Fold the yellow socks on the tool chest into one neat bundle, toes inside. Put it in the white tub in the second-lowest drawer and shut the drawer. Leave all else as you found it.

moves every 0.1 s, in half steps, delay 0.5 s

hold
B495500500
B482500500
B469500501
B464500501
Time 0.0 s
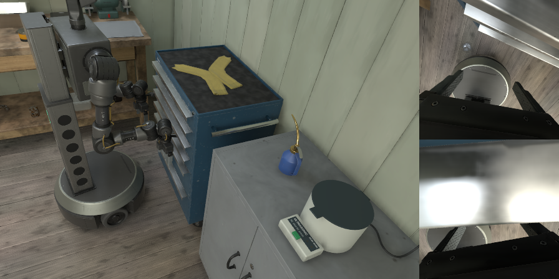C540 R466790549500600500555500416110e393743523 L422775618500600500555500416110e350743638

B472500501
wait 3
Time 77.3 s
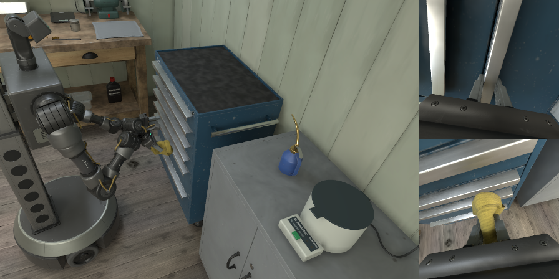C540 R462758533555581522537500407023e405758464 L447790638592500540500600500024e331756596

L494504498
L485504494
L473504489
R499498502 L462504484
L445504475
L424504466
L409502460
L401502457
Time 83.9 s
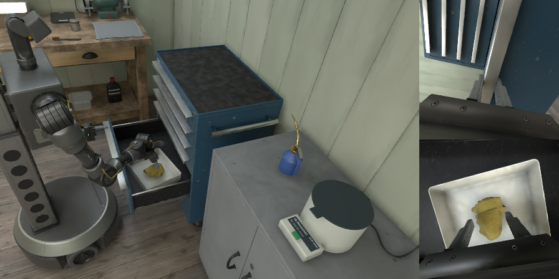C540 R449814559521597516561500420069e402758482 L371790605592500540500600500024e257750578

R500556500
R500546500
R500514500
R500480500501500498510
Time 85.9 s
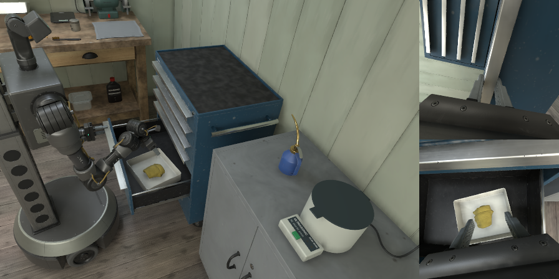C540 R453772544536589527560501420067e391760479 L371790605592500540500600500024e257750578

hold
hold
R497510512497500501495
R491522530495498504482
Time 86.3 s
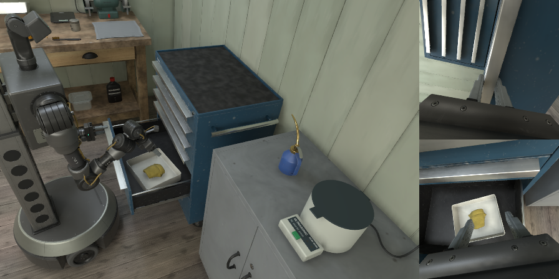C540 R456762533542585531559501419070e383761479 L371790605592500540500600500024e257750578

R484544556492498509500
R477560576491498513468
R473574586488498514500
R472580587490496515460
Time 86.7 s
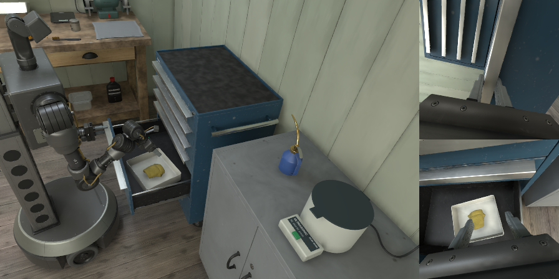C540 R456761532542585531558501419070e383761479 L371790605592500540500600500024e257750578

R476592575490496515472
R480604561490498515482
R488614535491498513500
R495618518492500512497
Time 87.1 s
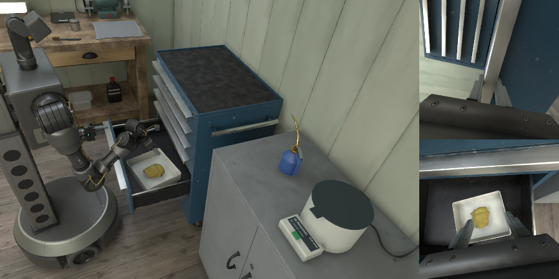C540 R453770543537589527559500419063e389761478 L371790605592500540500600500024e257750578

R498618506493500510500
R499612502494500508500
R499594497
R500574500499498504500
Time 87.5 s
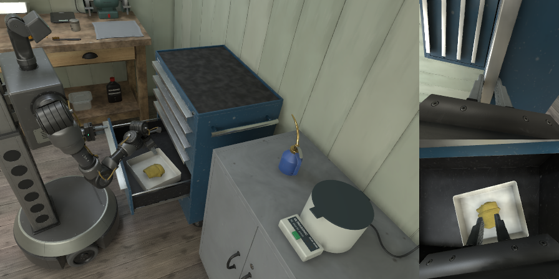C540 R449789557528594520560499420024e397759481 L371790605592500540500600500024e257750578

R500562500
R500558500
R498552499
R500542500
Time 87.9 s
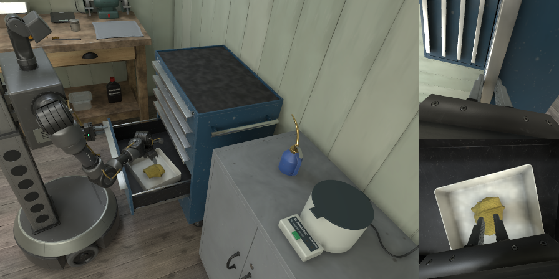C540 R449811558522596515560499420021e402758481 L371790605592500540500600500024e257750578

R500526500500500500497
hold
hold
hold
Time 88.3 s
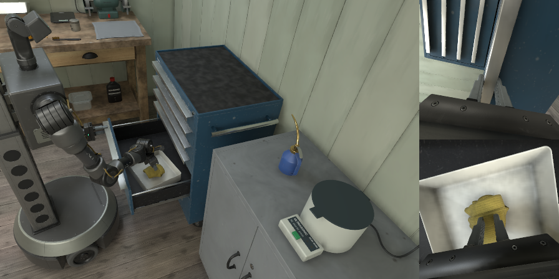C540 R449824558521597515561499421021e404757481 L371790605592500540500600500024e257750578

hold
hold
R500500500
hold
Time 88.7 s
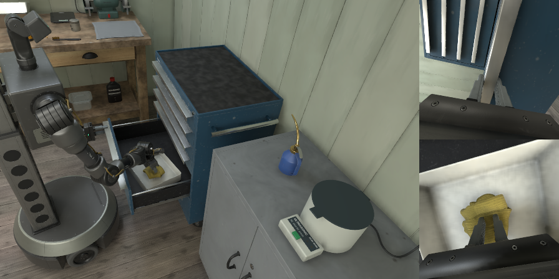C540 R449828558521597516561500421018e405757482 L371790605592500540500600500024e257750578

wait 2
R498504499500500500521
R498506499500500500540
R498506499500502500540
R498504499500502500540
R497502501500500500540
R497502501500500500540
R497502501500500500535
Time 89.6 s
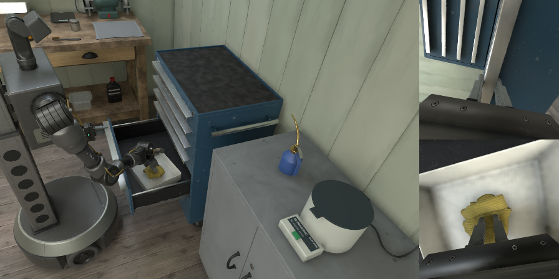C540 R449828558521597516561500421018e405757482 L371790605592500540500600500024e257750578

R498500499500500500525
R500500500
R500498500
R500486500
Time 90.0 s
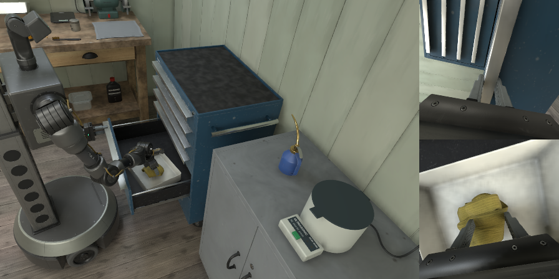C540 R449828558521597516561500420072e405757482 L371790605592500540500600500024e257750578

R500468500
R500444500
R500428500
R500432500
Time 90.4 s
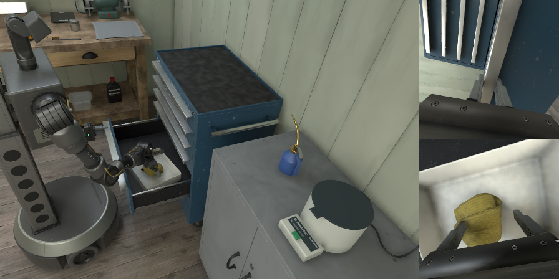C540 R449828558521597516561500420104e404757482 L371790605592500540500600500024e257750578

R500452500
R499476502
R502490501
hold
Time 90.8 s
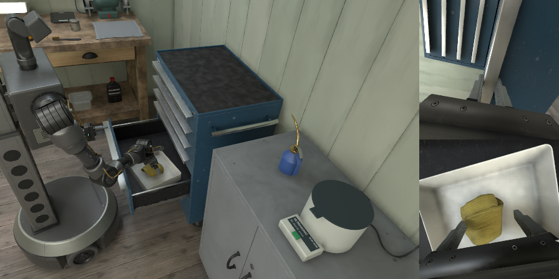C540 R448821558521596516561500420104e403757481 L371790605592500540500600500024e257750578

hold
hold
R499486502501500498495
R499466502502500497482
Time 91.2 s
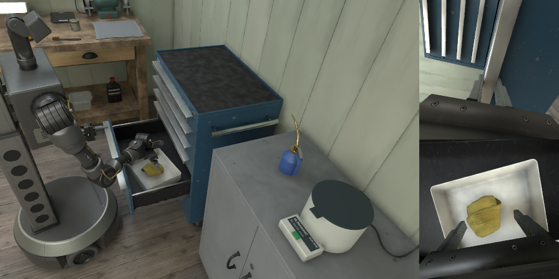C540 R448812558521597516561500420104e401758481 L371790605592500540500600500024e257750578

R499434502503500495500
R499410497506500492482
R503394492507500490500
R504392483508500488496
R510396468508502488500
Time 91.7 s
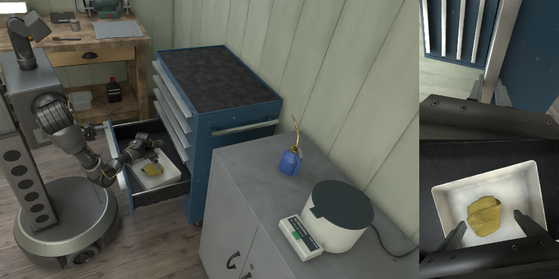C540 R449811558521596516561500420099e401758481 L371790605592500540500600500024e257750578

R515404450511502488500
R522414432511502488500
R524420422511502488500
R525426420509504487500
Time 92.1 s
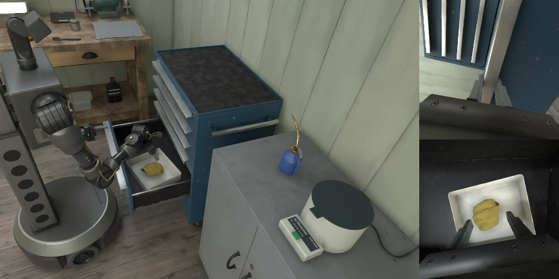C540 R449793557527594520561500421070e399759480 L371790605592500540500600500024e257750578

R523432424509504487500e456504501
R520446439508502488500
R512464457504502493500
R506482480
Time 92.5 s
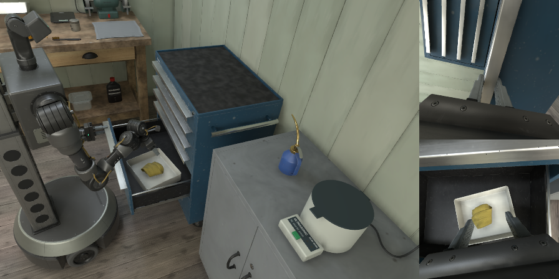C540 R452775547534590526560501420070e392760478 L371790605592500540500600500024e257750578

hold
hold
hold
L499502502
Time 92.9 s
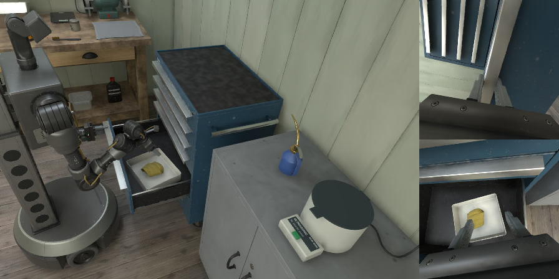C540 R456763534541585531559501419070e383761479 L371790605592500540500600500024e257750578

R500500500501500498500 L511502505
L529502515
L560502529
L590502542
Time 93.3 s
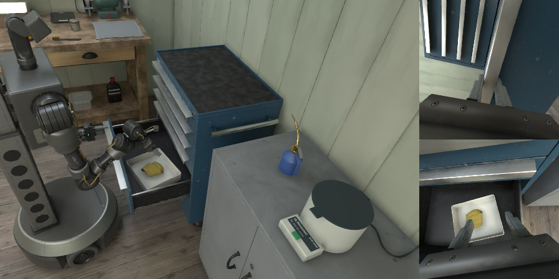C540 R456761532542585531558501419070e383761480 L371790605592500540500600500024e257750578

L606502550
L612502552
L609502550
L606504550
L606504550
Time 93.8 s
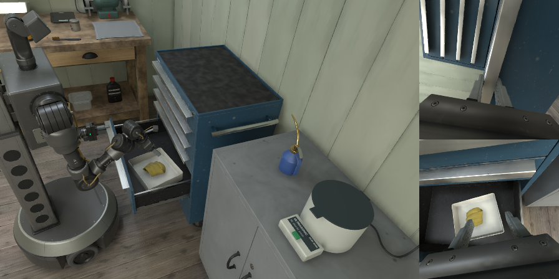C540 R456761532543585531558501419070e382761479 L375790607592500540500600500024e260752579

L606504550
L606504550
L606504550
L602504549
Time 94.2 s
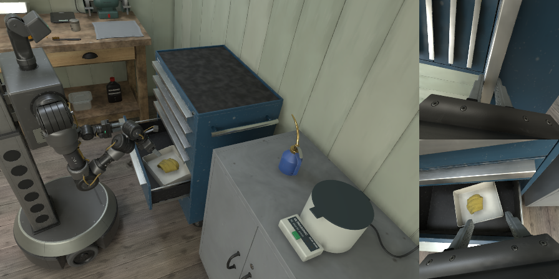C540 R456761532543585531558501419070e382761479 L396790616592499540500600500024e278758584

L595504545
L575504536
L550504526
R500500500 L531504518
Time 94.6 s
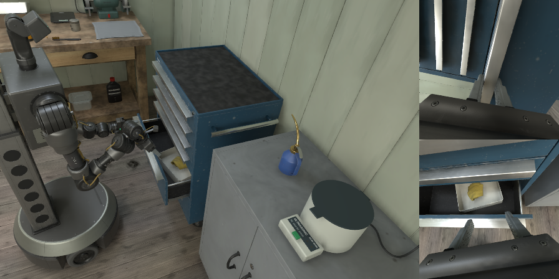C540 R456761532543585531558501419070e382761479 L417790625592499540501600500024e297761589

L526504515
L524504514
L526504515
L523504516
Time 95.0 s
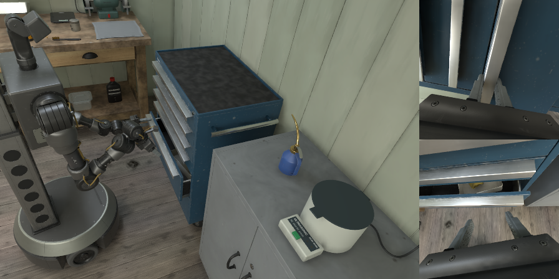C540 R456761532543585531558501419070e382761479 L435790633592499540501600500024e317759594

L523504516
L522504515
L517504511
L506504506499498502500
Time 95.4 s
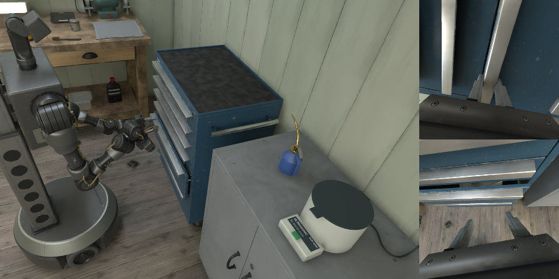C540 R456761532543585531558501419070e382761479 L441790635592499540501600500024e324758595

hold
hold
hold
L502502501500500500500
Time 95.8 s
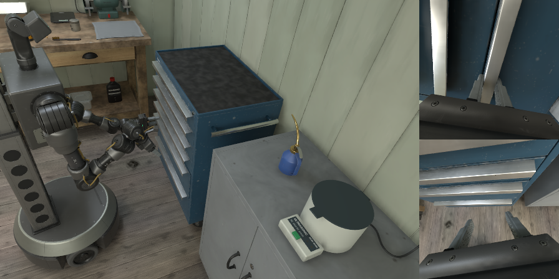C540 R456761532543585531558501419070e382761479 L447790638592499540501600500024e330756596

hold
hold
hold
L500500500
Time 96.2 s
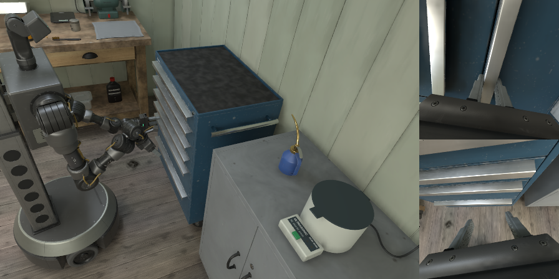C540 R456761532543585531558501419070e382761479 L447790638592500540500600500024e331756596

hold
hold
hold
hold
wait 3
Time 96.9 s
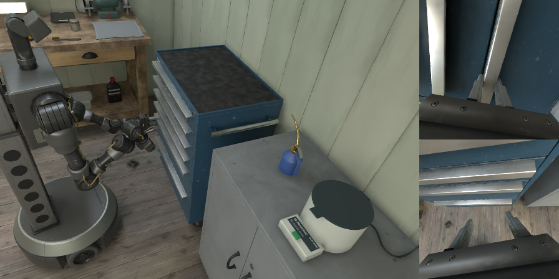C540 R456761532543585531558501419070e382761479 L447790638592500540500600500024e331756596

L500500500500500500532
hold
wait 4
L498500499
L488502497
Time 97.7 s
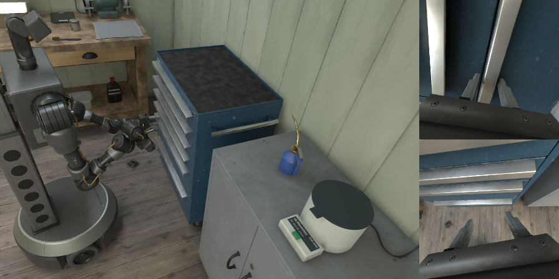C540 R456761532543585531558501419070e382761479 L447790638592500540500600500048e331756596

L474504492499498502500
L447502481
L425500468
L407500459
L407500459
L424500466
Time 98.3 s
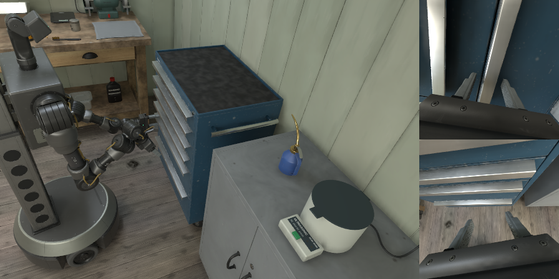C540 R456761532543585531558501419070e382761479 L446790638592500540500600500056e330756596

L448498477
L475498488
hold
hold
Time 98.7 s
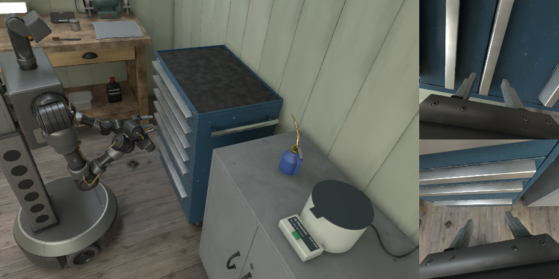C540 R456761532543585531558501419070e382761479 L433791633591501541499600499056e315760593

hold
hold
hold
hold
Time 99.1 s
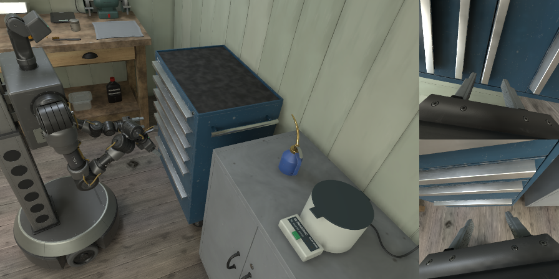C540 R456761532543585531558501419070e382761479 L422791628591501541499600499056e302761591

hold
hold
hold
hold
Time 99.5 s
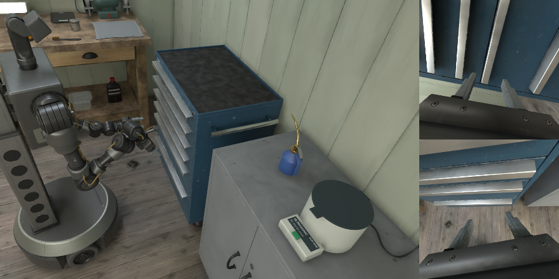C540 R456761532543585531558501419070e382761479 L422791628591501541500600500056e302761591

hold
hold
hold
hold
